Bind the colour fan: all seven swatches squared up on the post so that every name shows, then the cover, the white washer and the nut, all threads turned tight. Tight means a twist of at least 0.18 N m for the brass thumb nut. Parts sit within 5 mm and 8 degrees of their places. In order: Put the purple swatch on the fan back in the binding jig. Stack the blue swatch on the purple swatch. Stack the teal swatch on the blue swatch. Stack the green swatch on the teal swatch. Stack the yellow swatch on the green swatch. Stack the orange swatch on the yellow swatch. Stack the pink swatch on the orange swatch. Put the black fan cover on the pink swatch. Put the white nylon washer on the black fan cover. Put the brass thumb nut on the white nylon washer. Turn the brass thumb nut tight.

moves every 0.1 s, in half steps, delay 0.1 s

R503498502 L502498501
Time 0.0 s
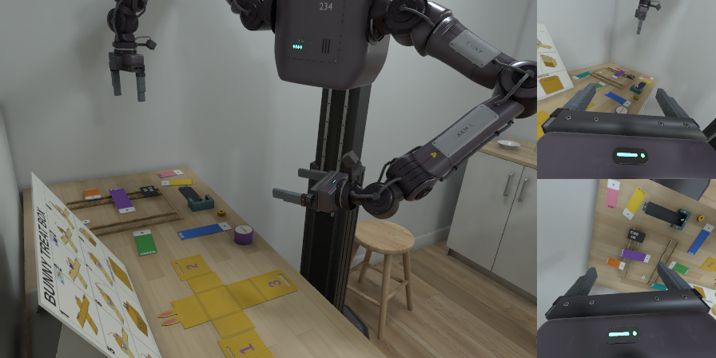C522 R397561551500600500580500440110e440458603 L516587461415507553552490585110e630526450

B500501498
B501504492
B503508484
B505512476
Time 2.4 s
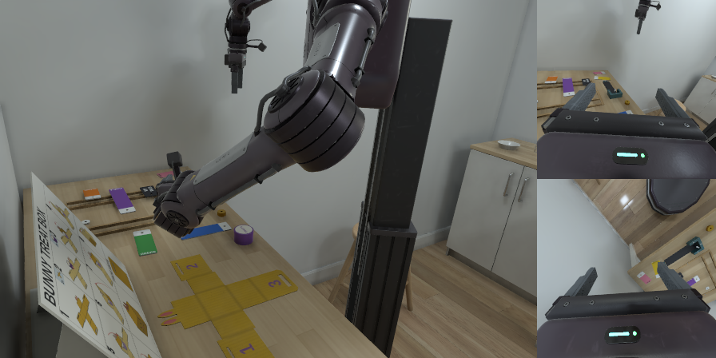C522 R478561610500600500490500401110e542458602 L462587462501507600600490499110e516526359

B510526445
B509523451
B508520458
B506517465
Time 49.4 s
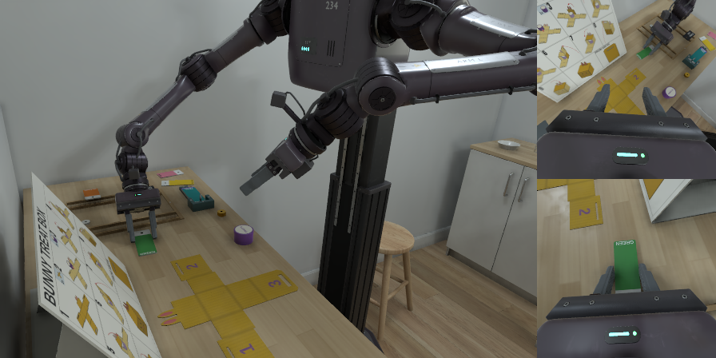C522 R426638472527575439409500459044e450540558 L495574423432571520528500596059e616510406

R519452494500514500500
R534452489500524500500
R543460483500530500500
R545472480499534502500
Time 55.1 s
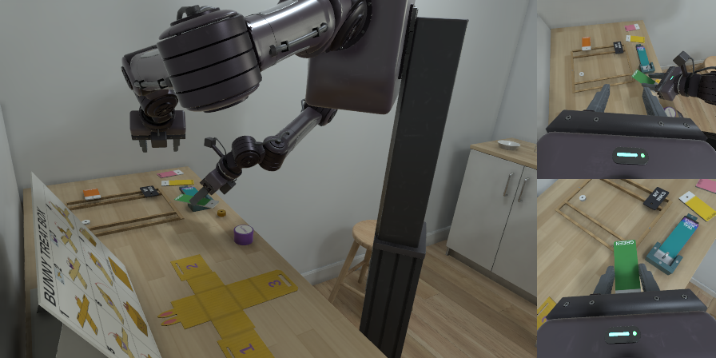C522 R455622504437575522533500594044e546562555 L440574472483571569597500524059e486511358

hold
hold
hold
hold
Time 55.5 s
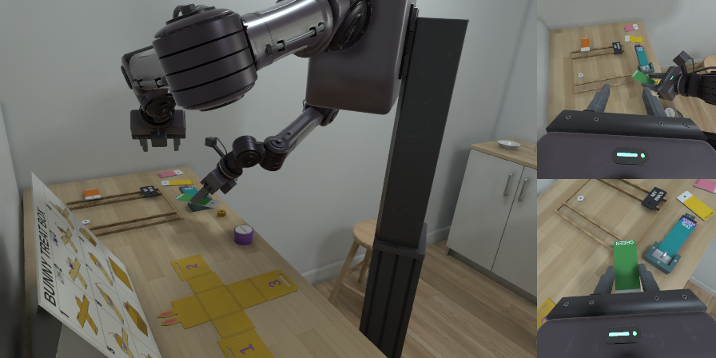C522 R456621504437575522533500594044e546562555 L440574472484571569597500523059e485510358

R495500511500508500500
R488502525500518500500
R481504538500528500500
R478504546500534500500
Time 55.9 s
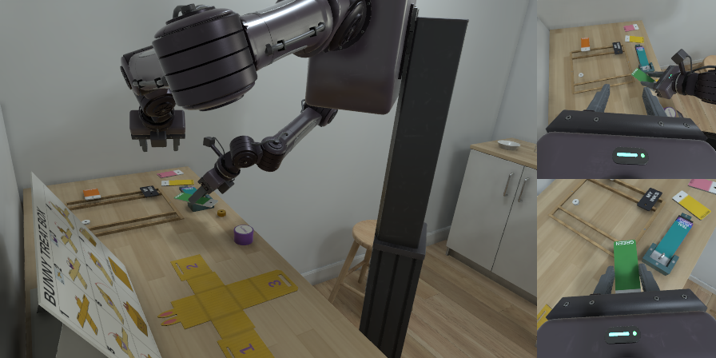C522 R454622507439575526539500592044e545562554 L440574472484571569597500523059e485510358

R476506549502536501500
R475506551502536501500
R475504551500538500500
R475504551500538500500
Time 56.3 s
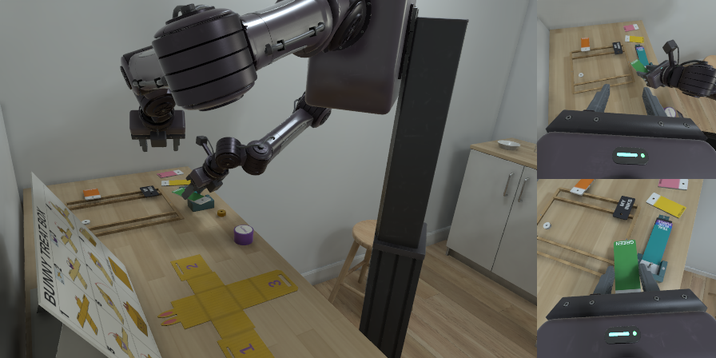C522 R448624517448574542562500578044e539562549 L440574472484571569597500523059e485510358

R477506547500536500500
R478504543500534500500
R484502535501526503500
R490502525500518500500
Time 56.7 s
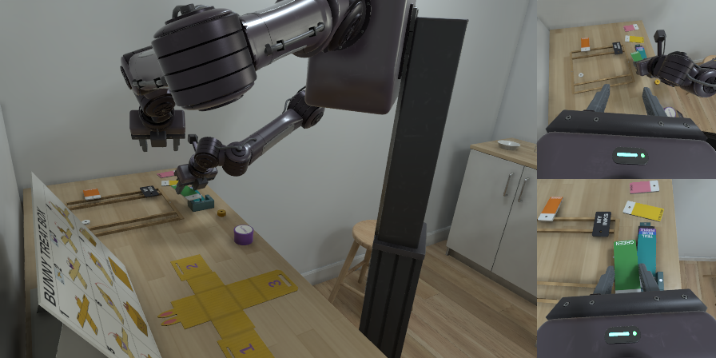C522 R442625528462575555582500558044e532561542 L440574472484571569597500523059e485510358

R497500515500510500500
hold
hold
hold
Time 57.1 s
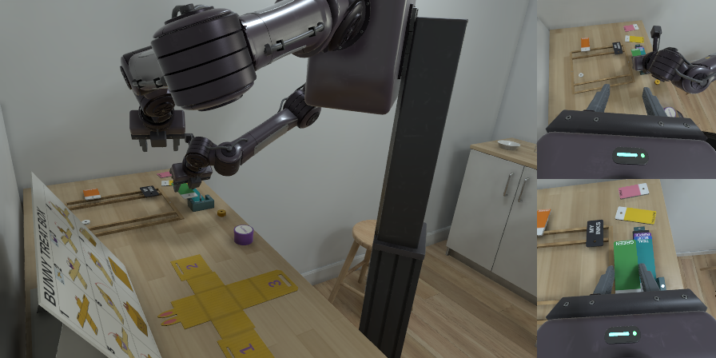C522 R441625531467574558587500550044e530560540 L440574472484571569597500523059e485510358

hold
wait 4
R514498512
R525500524
R530502530500502500500
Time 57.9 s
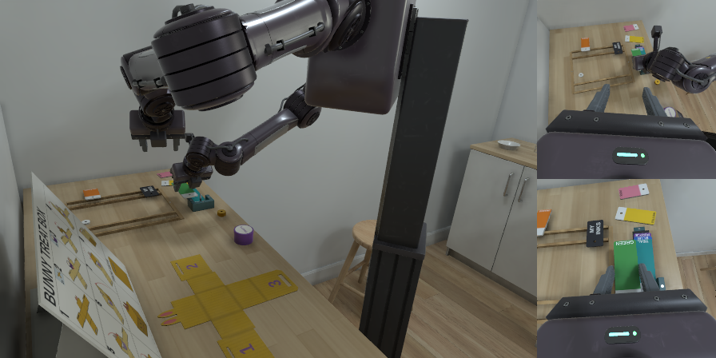C522 R442625532466574558586500550044e530560541 L440574472484571569597500523059e485510358

R530502530e521506519
R525502524e518506512
R516502516
R507502507
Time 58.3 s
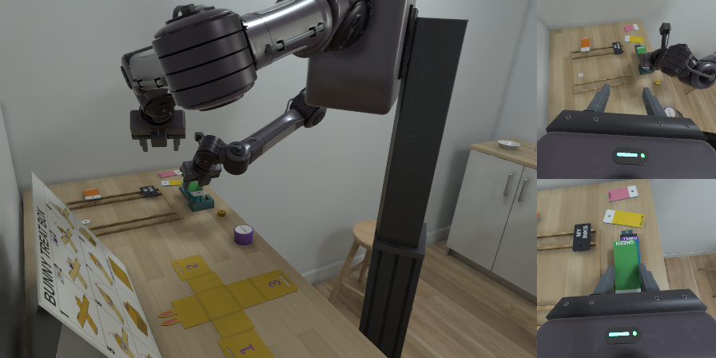C522 R447626538467574558587500550044e535561546 L440574472484571569597500523059e485511358

R505504503
R504506501
R503508499
R502512501
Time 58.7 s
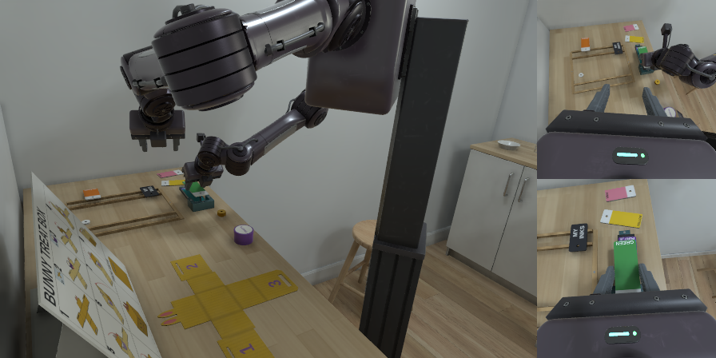C522 R448627539467574558587500550044e536562546 L440574472484571569597500523059e485510358

R503516502
R503520499
R503524499
R503520499
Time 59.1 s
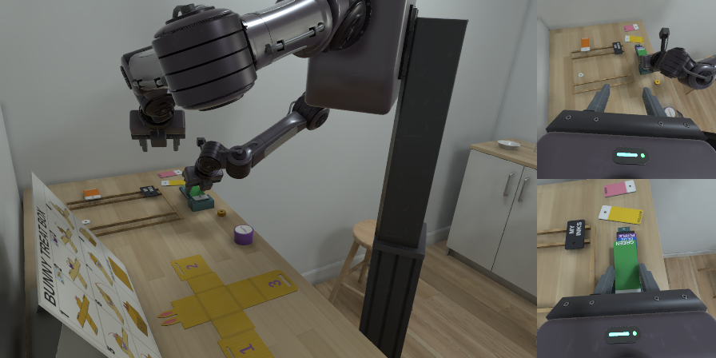C522 R448631539467574558587500550044e537563544 L440574472484571569597500523059e485510358

R503514499
R502506501499500502500
hold
hold
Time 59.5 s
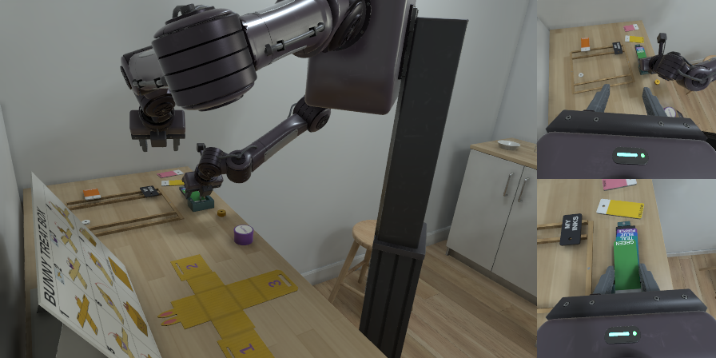C522 R448635538467574558587500550044e538564542 L440574472484571569597500523059e485510358

R502498501500500500519
hold
hold
hold
hold
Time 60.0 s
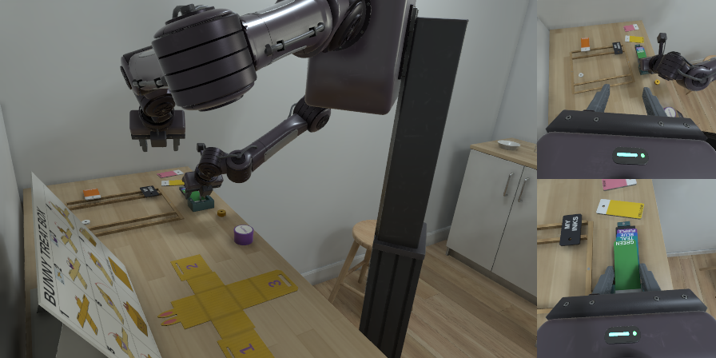C522 R448635538467574558587500550053e538564542 L440574472484571569597500523059e485511358

hold
R502486504500498500500
R500464507500494500500
R493452514500486500500
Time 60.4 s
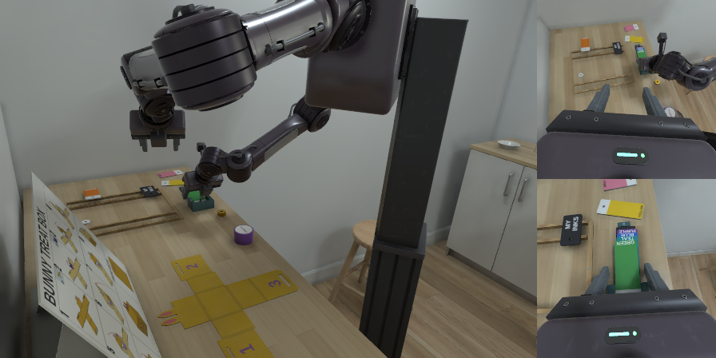C522 R448634539466574558587500550063e538563543 L440574472484571569597500523059e485510358

R486452524500476500500
R483464532500470500500
R482478534500466500500
R479486534499464502500
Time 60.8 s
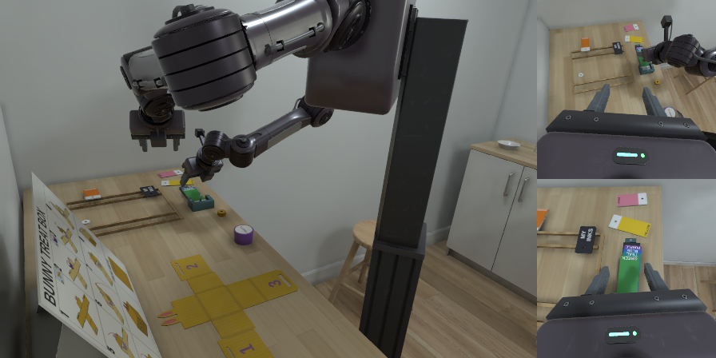C522 R445624543458574552577500564063e543562553 L440574472484571569597500523059e485510358

R479492534499464502500
R480498533502464501500
R480502533502464501500e532502510
R480504533499464502500e526500508
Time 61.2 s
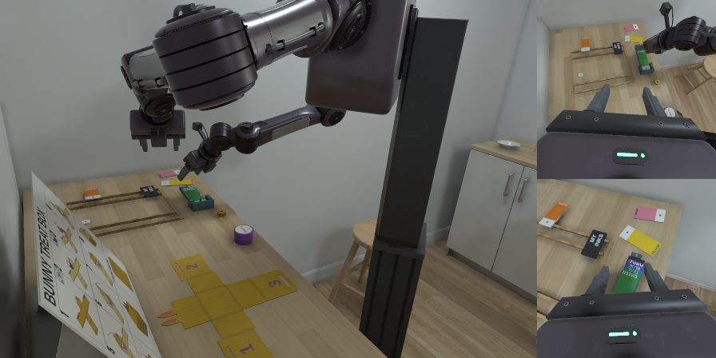C522 R440623551445574538557499582063e553562558 L440574472484571569597500523059e485510358

R483504532497464501500e515494513
R483504532500464500500e505490518
R483506532500464500500
R483506532500464500500
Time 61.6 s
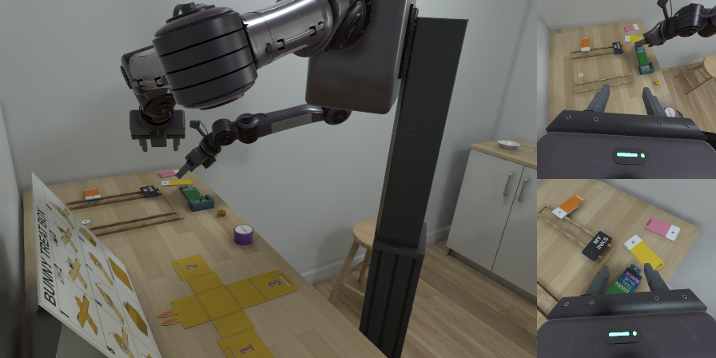C522 R435624558437574522533500595063e557561561 L440574472484571569597500523059e485510358

R483506532500466500500
R484508530500466500500
R484510530500464500500
R484512530500464500500
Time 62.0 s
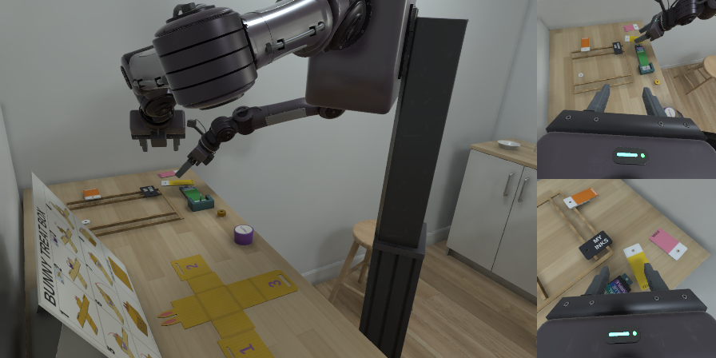C522 R431626565433574505506499600063e554558566 L440574472484571569597500523059e485510358

R485516529498466499500
R490522525498472499500
R493526517499480502500
R497520508499488502500
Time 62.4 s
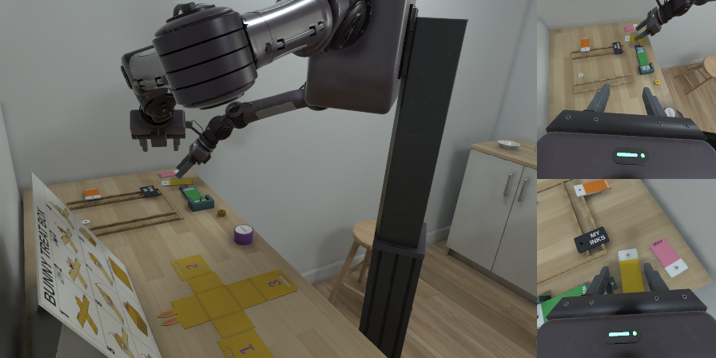C522 R427630571435575487481500598063e544552570 L440574472484571569597500523059e486510358

R502508504
hold
R503498499
hold
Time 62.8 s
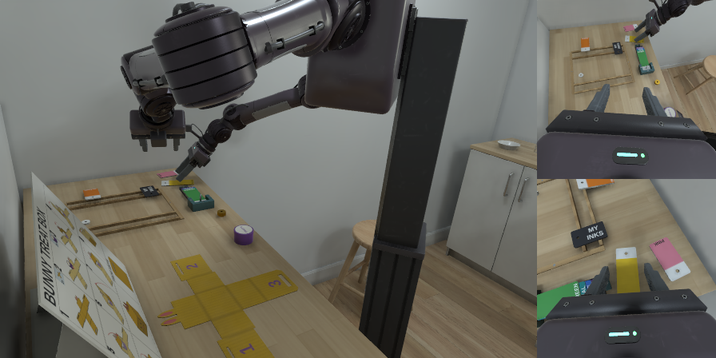C522 R427633572435574483476501597063e541551569 L440574472484571569597500523059e486510358

hold
hold
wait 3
R500512500503500499500
R496524499
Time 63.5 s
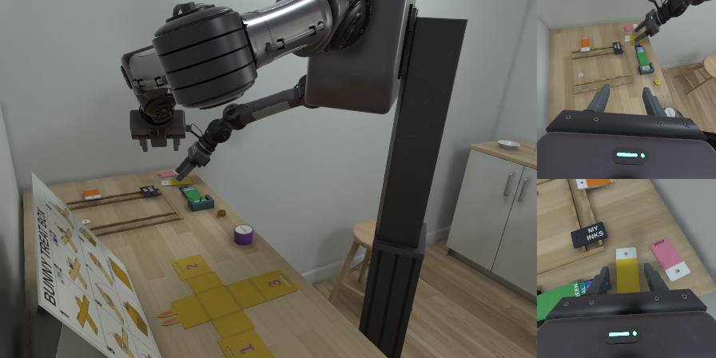C522 R427633572435574484476500597063e540551569 L440574472484571569597500523059e486510358

R494520498
R497514498
R499506497
hold
